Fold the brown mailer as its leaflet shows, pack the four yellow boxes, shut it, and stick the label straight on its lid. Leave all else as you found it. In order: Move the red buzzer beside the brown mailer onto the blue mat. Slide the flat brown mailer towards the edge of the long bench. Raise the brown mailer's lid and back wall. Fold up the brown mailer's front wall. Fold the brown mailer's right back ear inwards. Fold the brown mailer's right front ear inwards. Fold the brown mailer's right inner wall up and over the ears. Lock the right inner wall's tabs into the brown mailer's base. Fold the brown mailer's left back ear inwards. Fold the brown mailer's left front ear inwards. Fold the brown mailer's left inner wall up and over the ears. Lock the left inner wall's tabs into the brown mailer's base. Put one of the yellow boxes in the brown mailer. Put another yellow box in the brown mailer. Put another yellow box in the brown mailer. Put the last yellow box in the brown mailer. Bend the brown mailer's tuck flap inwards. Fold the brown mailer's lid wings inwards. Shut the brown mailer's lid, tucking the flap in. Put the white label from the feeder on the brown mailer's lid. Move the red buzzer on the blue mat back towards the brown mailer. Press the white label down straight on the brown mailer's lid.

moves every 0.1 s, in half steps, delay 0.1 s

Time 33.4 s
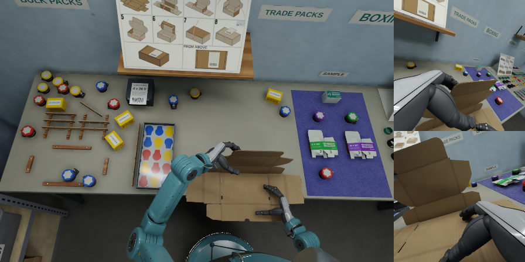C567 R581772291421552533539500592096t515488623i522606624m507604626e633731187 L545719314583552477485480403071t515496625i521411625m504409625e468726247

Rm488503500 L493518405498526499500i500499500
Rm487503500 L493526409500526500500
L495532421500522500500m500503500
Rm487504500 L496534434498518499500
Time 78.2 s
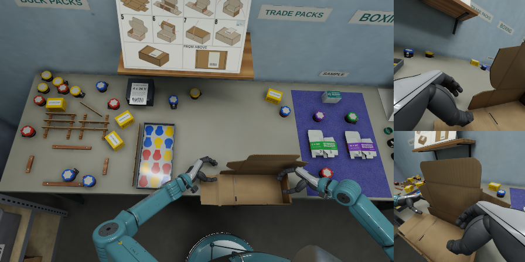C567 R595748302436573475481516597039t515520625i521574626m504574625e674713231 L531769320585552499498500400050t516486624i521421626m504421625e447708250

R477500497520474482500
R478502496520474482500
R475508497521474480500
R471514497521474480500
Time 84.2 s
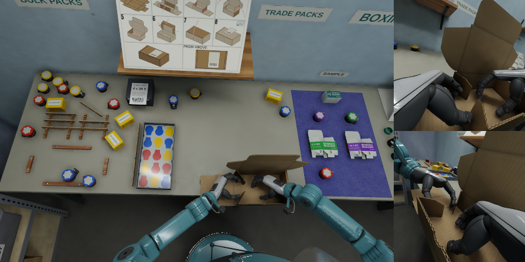C567 R577773300464591481448497586039t515519625i521574626m504573625e659724238 L555770302585553499498500400049t514485624i521422625m504421625e460726234

L514502503
Rm498523504 L506502502
hold
L501502503t501501500i500500501
hold
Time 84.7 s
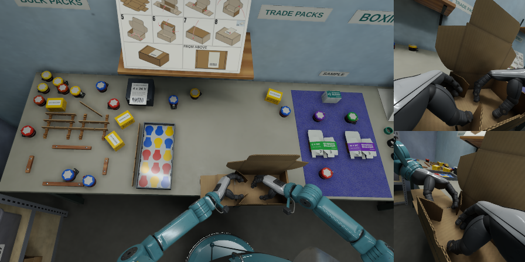C567 R577773299464591481448497586039t515519625i521574626m504573625e659724238 L558770302585553499498500400049t515485624i521421625m504421625e463728234

Rm498523504 Lt501502500
hold
Rm498524504
hold
Lt500501500
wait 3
Lt500502500
Rm498524504
L500504504
hold
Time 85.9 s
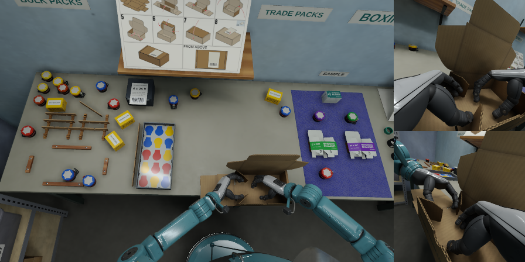C567 R577773299464591481448497586039t515519625i521574626m504574625e659724238 L558770302585552499499500400050t516486624i521421626m504421625e463728234

Rm498524504 Lt499501500
Lm500498499
hold
hold
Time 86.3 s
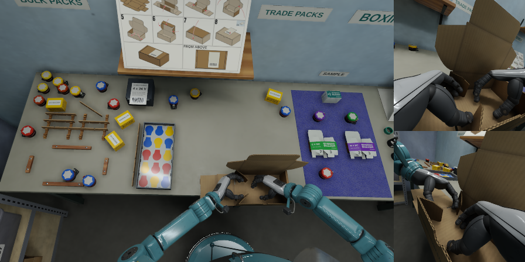C567 R577773299464591481448497586040t515519625i521574626m504574625e659724238 L558770302585553499499500400050t515486624i521421626m504421625e463728234

hold
L486502503t500504501i500497500m501495501
L469502503t500505500
Rm497522504 L439500502m500497501
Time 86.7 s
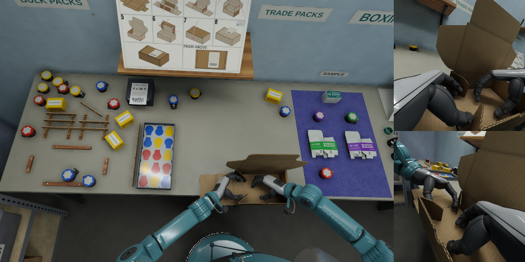C567 R577773299464591482448497586040t515519625i521574626m504576625e659724238 L556770303585553499499500400054t515488625i521420626m505418625e462727234

L417498497500498500500t500503500i500497500m499500500
L401492489501492498500t500501500i500499500m499501500
Rm497521504 L400486480501486496500t500497500i500502500m500503500
R500524496m497520504 L409484474510482496500t501495500m500501500
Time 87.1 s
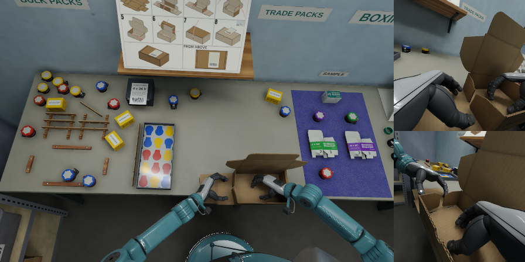C567 R577772300464591482448497586041t515519625i521574626m504577625e659724238 L539769301585552502502501400059t515491624i521417626m504417625e451720230

Rm497519504 L421486473521480496500t501485499i500509499m500504499
L436492477527480496500t500498500i500501500m500501500
Rm497518504 L451498483531482497500m500501500
L460504486535484499500
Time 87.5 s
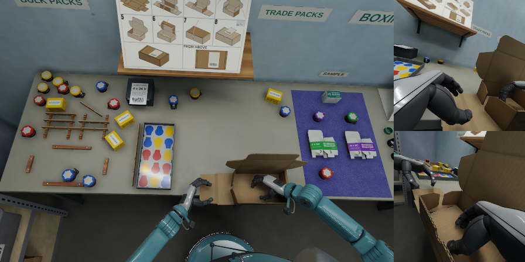C567 R577772299464591482448497586041t515519625i521574626m504577626e659724238 L523766296585548522516516403047t515483624i521422626m504420625e448719211

Rm498517504 L467506487537484500500
L470506488535484499500
Rm498516504 L472506489534484501500e558524458
L471506491534484501500e557522471
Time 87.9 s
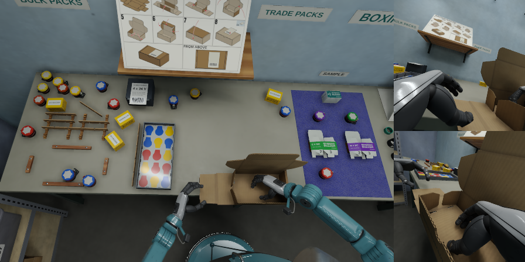C567 R577772300464591482448497586041t515519625i521574626m504577626e659724238 L516766294582539542527540412051t515486624i521420626m504420625e458723198

L471506491534486501500e552522484
Rm498515504 L471510491535486499500e546522497
L473516491532486500500
Rm498514504 L481530494526488500500
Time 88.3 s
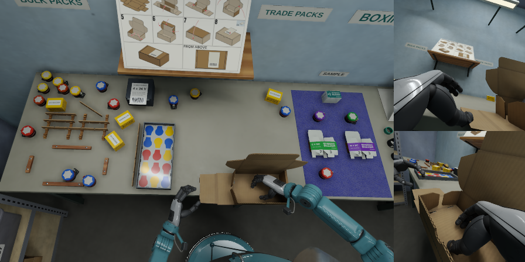C567 R577772300464591482448497586041t515519625i521574626m504576626e659724238 L509767292576526559535560428051t515486624i521420626m504420625e469727193

L486544497517492500500
L494546500509498499500
Rm498514504 L497536501
Rm498513504 L501522503
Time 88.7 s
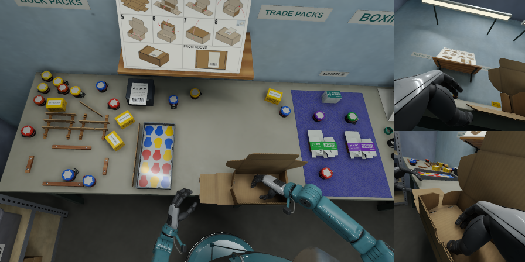C567 R577772300464591482448497586041t515519625i521574626m504576626e659724238 L507775291574518565538568437051t515486624i521420626m504420625e475732199

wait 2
Rm498513504
Rm498512504
L502502505
L507502514500500496500
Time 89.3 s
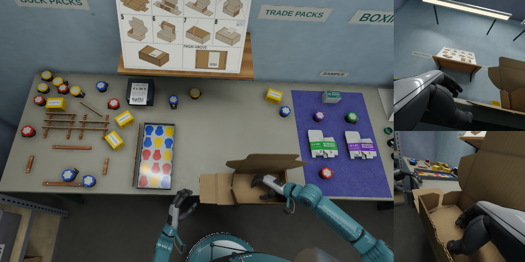C567 R577772300464591482448497586040t515519625i521574626m504576626e659724238 L507776291574519565538568437051t515486624i521420626m504420625e476733202

L523502518500498489500
Rm498511504 L542502514499496482500
L543498511491496479500
L527492509478500480500
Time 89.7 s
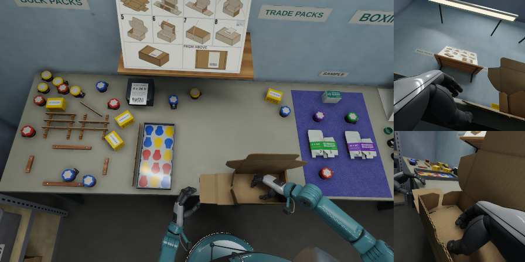C567 R577772300464591482448496586040t515519625i521574626m504575626e659724238 L513776294574512566545563437051t515486624i521420626m504420625e480735204

L510488508467502480500
L501484509464504481500
L501484509464504483500
L501484509465506484500
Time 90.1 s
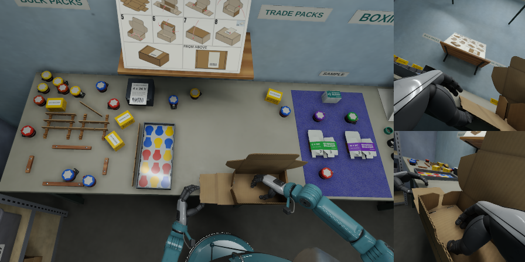C567 R577772300464591482448496586040t515519625i521574626m504575626e659724238 L515774295577517561551541424052t515486624i521420626m504420625e479733197

Rm498511503 L503484510466508482500
L506484513466510482500
Rm498510503 L510484513467512480500t501500500
L513484512469514481500
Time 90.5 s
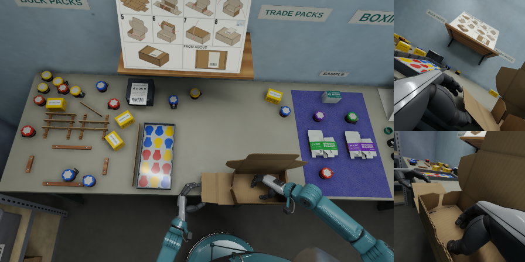C567 R577772300464591482448497586040t515519625i521574626m504575625e659724238 L517770297583521551550514414052t514487624i521420626m504420625e471729195

L516484513471516480500
L519484516471518480500
L522486515470518479500
Rm498509504 L525486514470516479500t502500500
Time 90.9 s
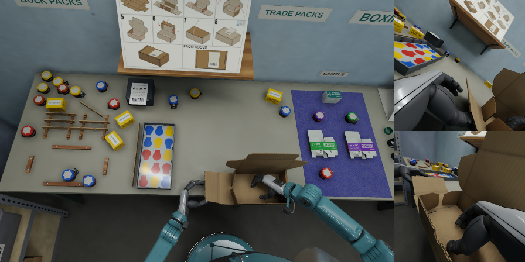C567 R577772300464591482448497586040t515519625i521574626m504575625e659724238 L521767299591518537539488409052t514487624i521420626m504420625e459725201

L527488513469514481500
L530488512469512481500
L532488511466510482500t503501500
L537488510464508483500
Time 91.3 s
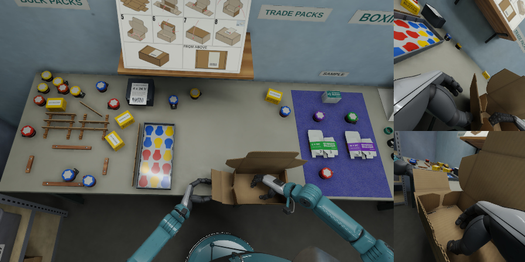C567 R577772300464591482448497586040t515519625i521574626m504575625e659724238 L527764300596511524527463411052t515487624i521420626m504420625e450720213

L539490509462506487500
L545490507463502490500
L547492506464500494500t501500500
L547494506469498496500
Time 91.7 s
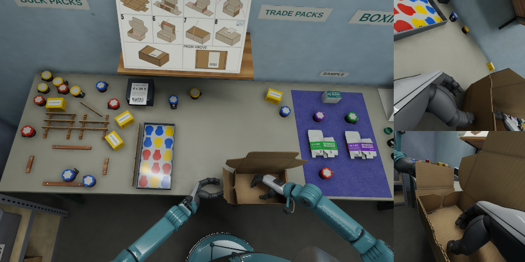C567 R577772300464591482448497586040t515519625i521574626m504575625e659724238 L535761301598508518519438424053t516488624i521420626m504420625e448718222

L543494506474498500500t500499500e527522513
L542496504480500503500
L540496503483498510500
Rm498509504 L534498501487494523500t499499500
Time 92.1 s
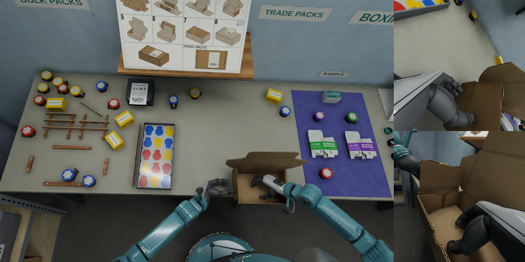C567 R577772300464591482448496586040t515519625i521574626m504575625e659724238 L544760302598512517520426436052t516487624i521420626m504420625e453723225

Rm498509503 L526498500492492531500
L522500500494492536500
L523504501497494540500
L523506503502498539500
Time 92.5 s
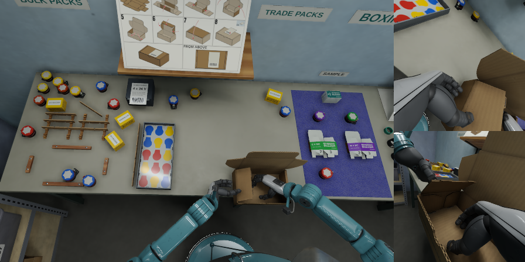C567 R577772300464591482448497586040t515519625i521574626m504575625e659724238 L549760301592534521540429442052t516487624i521420626m504420625e463729224

Rm499508504 L518508503502502533500
L512508503501502524500
L507508503503502514500t498498500
L504506501501500507500
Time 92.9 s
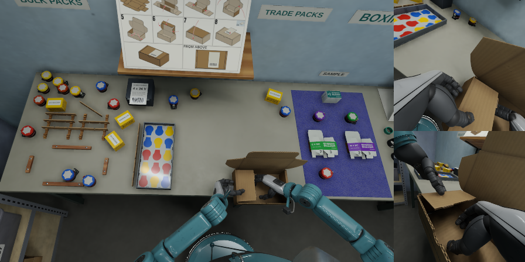C567 R577772300464591482448497586040t515519625i521574626m504575625e659724238 L552762302583552521553439441053t516487624i521420626m504420625e471733228

hold
hold
L500506500
R503522493t500498500i500503500m498511503
R503512493t500497500i500504500m498513503 Lt498498500
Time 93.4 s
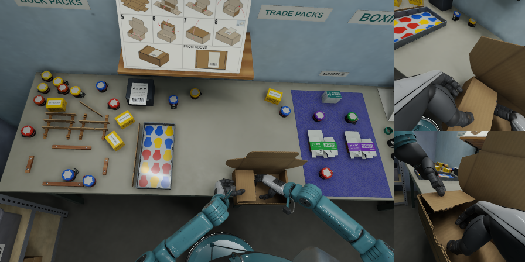C567 R577772300464591482448497586040t515519625i521574626m504575625e659724238 L552762302582553522554440441052t516487624i521420626m504420625e472733228

R503498493t501500500i500499500m498509503 L499506502
R503482497t500501500i500498500m499507503
R506462500t500502500m499504502 Lt497498500
R512436503m501495499
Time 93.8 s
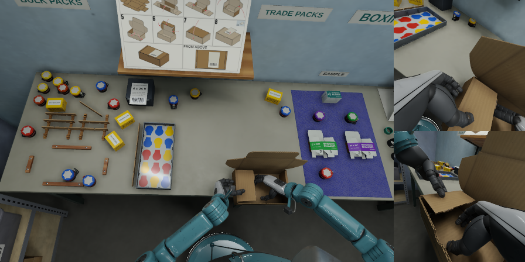C567 R578770299465591479448499585045t515518625i521575626m503583628e660723238 L552762302582553522554440441053t515488624i521420626m504420625e472733228

R517420500498502499500m501492497 Lt498497500
R510422502498512499500m501493497 Lt498496500
R496438505498524499500m501496498
R481464505497532501500
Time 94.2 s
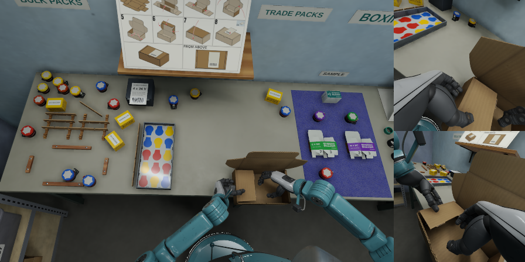C567 R580754299464591481453500588040t515519625i521575626m504576626e664720240 L552762302582553522554440441053t515487625i521420626m504420625e472733228

R472484506497536501500
R467494506497538501500
R467498506500538500500
R467500506500538500500 Lt498496500
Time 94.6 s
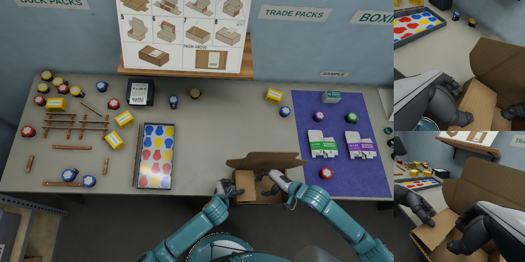C567 R574751301460591489478502598040t515519625i521575626m504575625e656725239 L552762302582553522554440441052t515487625i521420626m504420625e472733228

R467500506497538501500
R470504505497534501500
R473512504500530500500 L498506499500502500500t499496500
R484532502499518504500 L498508499499502497500
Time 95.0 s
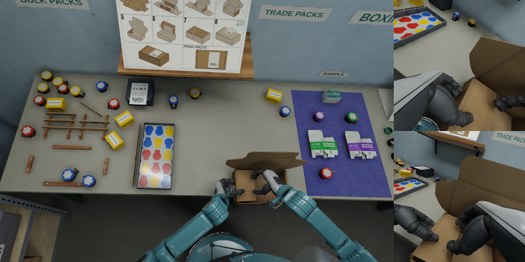C567 R568751303458591499504503600040t515519625i521575626m504575625e643732237 L552762302582553522554440441052t515487625i521420626m504420625e472733228

R495548502498508510500 L496508500497500490500e486494499
R499556502500502517500 L492510503495498481500t499496499
R496556500500500526500 L490508504491496473500t500499499
R487554499501500530500 L490508504489496468500t501502500
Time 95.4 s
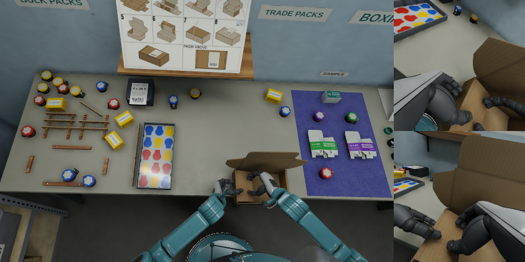C567 R565760303449586501510504599039t515519625i521575626m504574625e641734231 L551763302587545521548433443048t514483624i521420626m504420625e470732228

R483548500500500528500m499501501e512500477 L490508504488496465500t501503500
R483536500500500522500 L489508506490496466500t501503500
R486524499501500513500 L490506504491496468500
R488518497500500496500 L492504503493496475500
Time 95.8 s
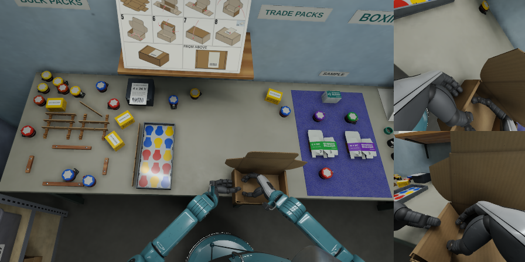C567 R562768303435576501509506599040t515520625i521574626m504575626e643734226 L549763303595524521532419451051t515486624i521420626m504420625e465730226

R492514499501500477500 L497504501496498483500
R493510501501500466500m501500500 L502504501
R494508500500500468500 L506502500499500497500
R491504501500500478500 L508502501
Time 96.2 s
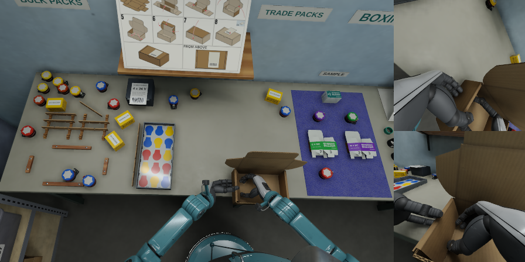C567 R561771303448585502510504599040t515520625i521574625m504575626e638736227 L548764304596515522524415453052t515487624i521420626m504420625e462729225

R485500500 L509502499m500499501
R478496500 L513502501494498500500
R475496499t502500500 L514500501488496497500
R468494498i502500500 L518500503487494495500
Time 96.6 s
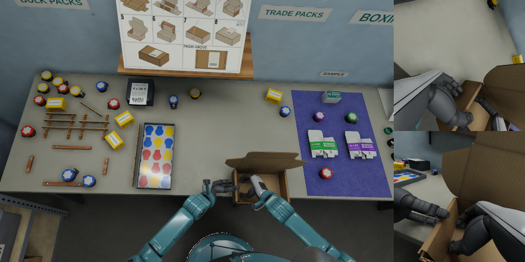C567 R560771303454589502511503599039t512520624i519574625m505575626e634736229 L549764304596517523525414456051t515487624i521420626m505421624e463729225

R464492499t504499500 L521500502487494495500m499498502
R468492498t505498500 L523500501
R477492499t506498500i502499500 L522500500495500496500m499497502
R473492498i503499500 L524500499
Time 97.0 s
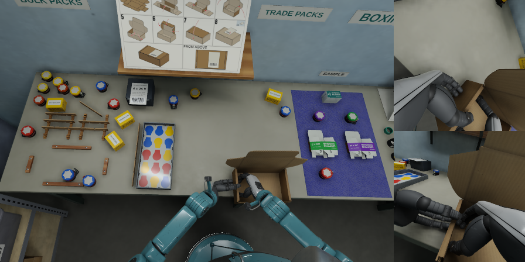C567 R556771303455589502511503599039t511520624i519575625m505575626e630737230 L550764305595519525527411463051t515487624i521420626m505421624e466730226

R471492497t508498501 L525502497m499497503
Rt509498501 L527502496e510504506
Rt511497501i504498500 L529500497
R477496497t512497501 L529500497m498496504
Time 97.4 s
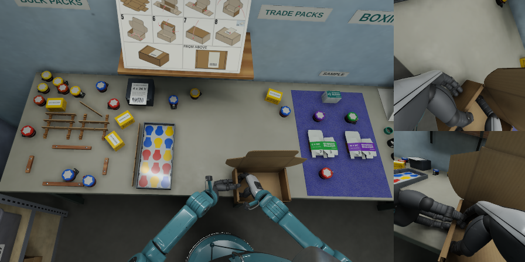C567 R556771303456590502511504599039t510521623i519576625m505575626e629737230 L550764305595520525528411464051t515487624i521420626m505421624e466730227

R482498497t513496501 L527500496502502490500
R486502497t514496501i504497500 L524500494510506491500
R489504496i504497500 L520502493517510494500m498495505
R489504496t513497501i504497500 L514502491523512496500
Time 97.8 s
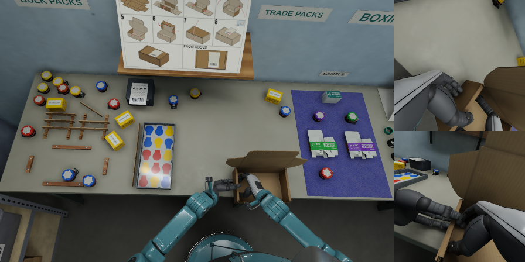C567 R557771304455589502511503599040t513520624i520575625m505575626e630737230 L550764305595519524527413459051t515487624i521420626m504421624e466730227

R487504495t512497501 L512502492525514497500
R485504494i503498501 L512504492526514500500
R485504494 L513506494529514503500m499494503
L514506497531514504500m499493502
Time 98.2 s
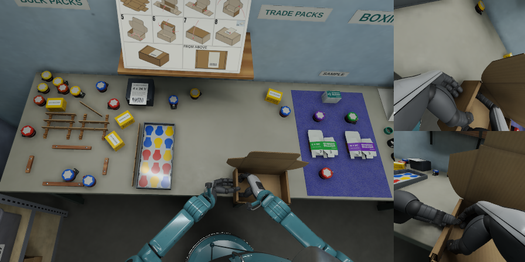C567 R557772304455589502511503599040t518519625i523574625m505575626e631737229 L549764304597517519525423442051t516487624i521420626m503422626e463729225

R487502495t507498500i501499500 L512506496531514504500m500492502
L512508498530514506500t497499500m500491502
R489502496t506498501 L510510497532514506500t495498500
Rt505498501i500499500 L509512499535514510500t493497500m501494501
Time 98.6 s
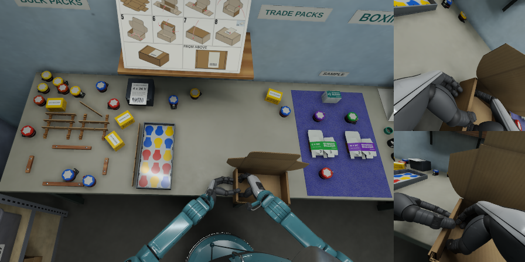C567 R557772304454589503511503599040t519519625i523574626m505575625e631737229 L550765303597519514523439424055t521490624i521420626m503418626e461728225

Rt503498500m499500500 L509514499536514512500t491495500
Rt502498500 L508518501535512514500t491494500i500503500m502503499
Rt501498500 L506520500535512514500t491487499i500508499m501508497
Rt500498500 L508520497524510510500t490475497i500514498m501512497
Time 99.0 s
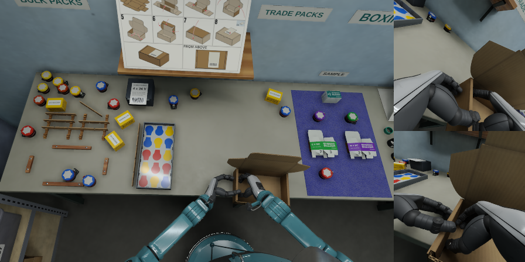C567 R557772303454589503511503599040t519519625i521574626m504575625e631737229 L550765304597523512521460411060t529493624i520420626m504416627e461728224

Rt500498499 Lt489463493i501521496m500512497
Rt499499499i501499499 Lt487466494i501519496
Rt497501499 L506518496t485474497i501513498m500502500
Rt496502500 Lt484488499i501505500m500497501
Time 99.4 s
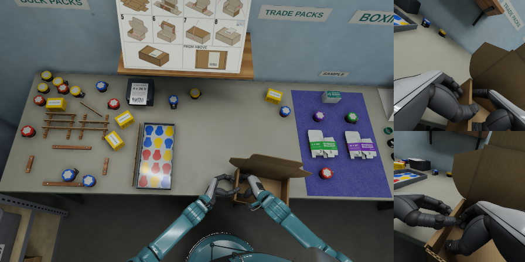C567 R557772303454589503511503599042t519517624i520575625m504574625e631737229 L550765304596524512519467408038t534481623i520427624m504429623e462728224

Lt483493500i501502500m500495501
Rm500501501 Lt482496500i501499500m500495501
R487498499499502504500i503498500 L506518496495502502500t484496501m500496501
R489496500499512504500e485504494 L506514496483502500500t483500501i501495501m500495501
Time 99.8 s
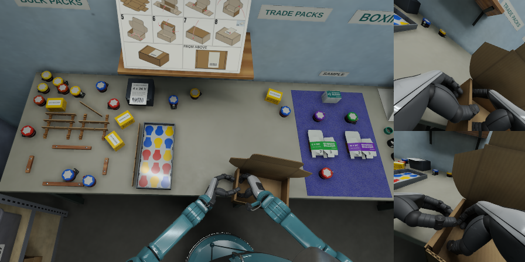C567 R557772303454589503511503599040t515519624i520575625m504574625e631737229 L550765304596523512519467408043t534483623i520427624m504424625e462728224

R489492500499520504500i503498501m501501501e481504494 L506512496473502498500t483505501i500491501m500494500
R490490503501522503500e483502500 L506508496469502496500t484506501i500491501m500495500
R492490503501518503500e490500504 L504504495468502494500t486505500i500493501
Ri502501500 L504500495468502494500t488502500i500496501e479478541
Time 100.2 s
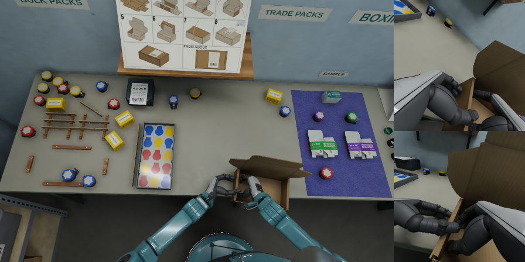C567 R557771303455589509526504597039t515519624i522571625m505575626e628738227 L550765304597522508518449416058t524490625i521418625m504417625e460727228

Ri502503500m499500500 L504498495468502494500t487500499i500497500
L506496496469502492500t489499499i500501500
Ri501504501 L506496496467502491500t498495500
Ri501505501 L508494497467502491500t503489500i500505500m499505500
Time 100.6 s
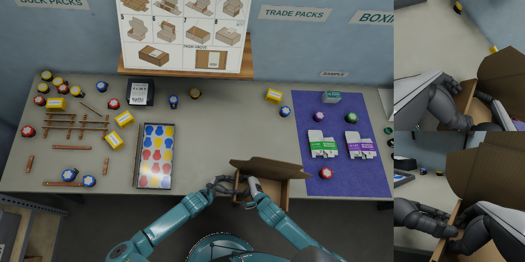C567 R557771304455589510528504596038t515519624i522571625m504575626e627738228 L550764304598519504516431429062t511492624i521415626m505413625e456723236

R493496506i501506501 L505494498473502491500t505484499i500509499m499508500
R487498510 L504496501t503486499i500509499
R481498516501496503500t502500500 L497498507495500496500t501493499m500508500
R473498524t503500500i501504500 L490498515499498497500t500497500i500504500m500508500
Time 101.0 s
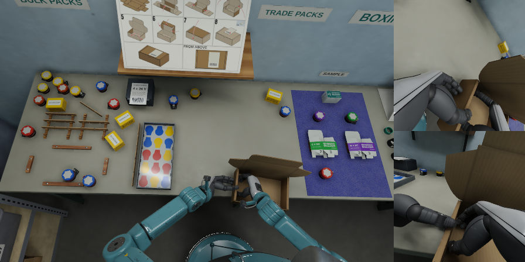C567 R556771305455589510528504596040t513519624i521574626m504575626e627737228 L549763305599516502514421440047t515479624i521421625m504414625e454719241

R463498535501494503500 L481500525499498497500t500499500i500502500
R455498542501494503500t504500500 L473500535499498497500t500501500
R448496548501492503500 L467500540499496497500
R444496555500492500500 L463500545499494497500t499501500i500499500
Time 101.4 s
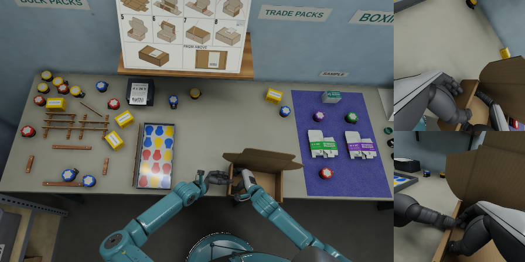C567 R550771312454589508525504597040t513519624i521575625m504575626e622736234 L543763312599516505515421441045t516480624i521423625m504417625e452717243

R440496558501492503500t505500501 L458498550499494497500t499501500
R437496561501492503500e460468572 L457498554499494497500t499501500
R437496561501490503500e470456587 L457498554501494498500t499502500
R439496560501490503500t505500500e470448587 L458498552501494498500
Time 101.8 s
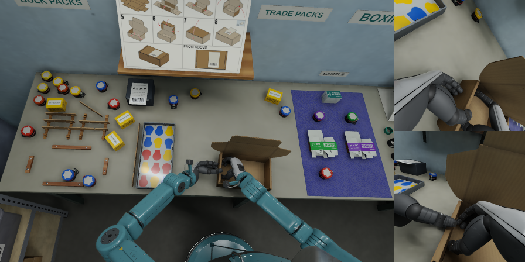C567 R539771324455589506519504598040t514520625i521575625m504575626e613732247 L532763323598516510519421442047t515481624i521422625m504417625e450713247

R441496556501492503500e465446577 L462498547499494497500t500507500i500495500m500500501
R445496551501494503500t505500500i501502501e460444568 L467498545499494497500
R452496545501494503500e461446555 L474500539499496497500i500497500m500502500
R459496538501494503500i501501501e461450543 L478500532499498497500t500503500i500498500m499501500
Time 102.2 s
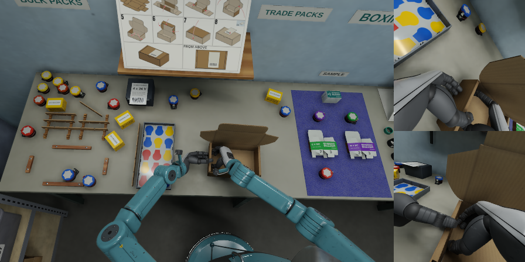C567 R529771335454589504514503599040t515520624i521576625m504575626e607721263 L522763334597516516522421443055t515487624i521418625m505416625e451712250

R467496528t505499500e467460530 L487500523499498497500
R475496518499496502500e475470520 L494500515m499502501
R483496510i502501500e483482510 L501500507
Re491490505
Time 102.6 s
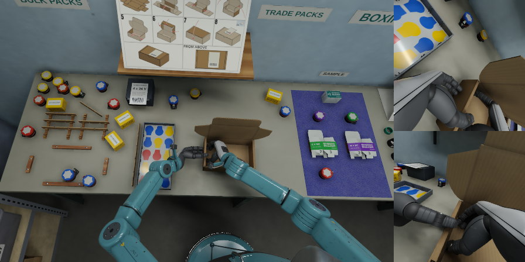C567 R524771340455589502512503599041t516519624i521575626m504575626e601713270 L517763339597516518523421443058t515489624i521417625m504416625e452712252

hold
Rt503500500i501501500 Lm499503501
hold
Rt503501500i501500500 L510502497t500502500i500498500m499501501
Rt502501500 L499500497497500497500
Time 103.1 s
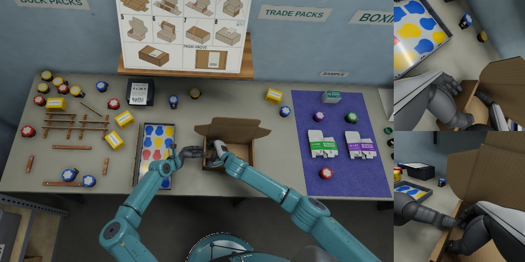C567 R524771340455589502512504599041t516519624i521575626m504575626e600712271 L517763339597516518523421443058t515489624i521417625m504416625e452712252

R494496500t502498500i501503500m500503500 L486494497495500496500m500500501
R500494500501500503500t502495500i501506500m500505500e510494508 L479472494501502498500
R511494500t501494500i500506500e522494511 L475444492507506503500t500502500i500498500m500499500
R528488500t498497500i499502500e541496516 L478426491516512509500t500507500i500493500m500492499
